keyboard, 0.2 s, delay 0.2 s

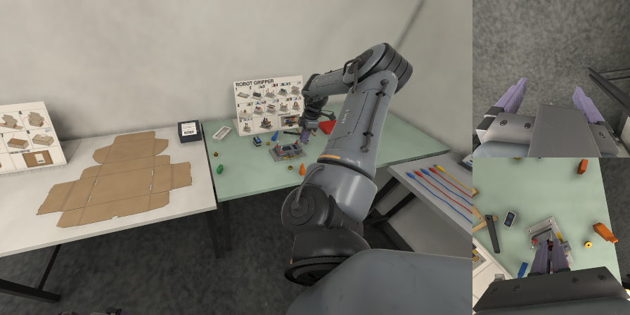R 330 541 696, 0 100 0, -2 0 -100, 11. L -320 673 1, 0 100 0, 10 0 99, 94. Base. Head -84 44. Camera 1447, 0 69 72, 100 0 0

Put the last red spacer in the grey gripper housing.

R> f1 x11
